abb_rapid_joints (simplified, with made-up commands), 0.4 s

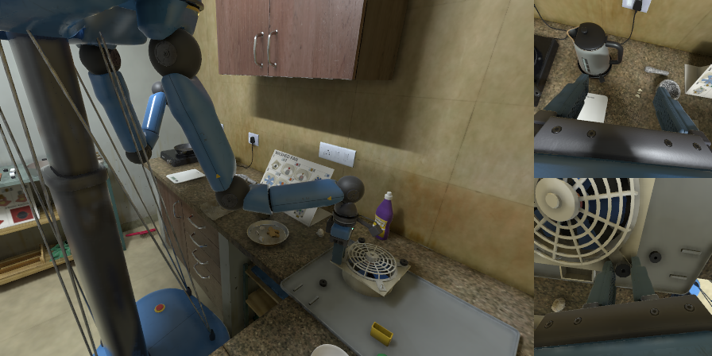R joints 55 14 88 0 -102 -154, 334 -576 822, 0 0 -100, -99 -16 0, 25. L joints 28 10 134 27 -104 158, 513 338 1087, 70 -12 -71, -16 -99 0, 94. Torso joints 696. Base. Camera -283 -775 1326, 73 57 -39, 63 -78 3
T_ROB_R: MoveAbsJ [54.8,13.8,88.1,-0.2,-101.8,-154.3], v10, fine, tool0;
T_ROB_R: g_MoveTo 25.4;
T_ROB_L: MoveAbsJ [28.3,9.8,134.4,26.7,-104.1,158.4], v10, fine, tool0;
T_ROB_L: g_MoveTo 94.0;
Set_torso [695.7];
Set_base [0.0,0.0,0.0];

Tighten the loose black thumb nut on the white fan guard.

T_ROB_R: MoveAbsJ [54.8,13.8,88.2,-0.2,-101.9,-154.3], v10, fine, tool0;
T_ROB_R: g_MoveTo 17.4;
Set_base [-0.1,0.2,0.0];
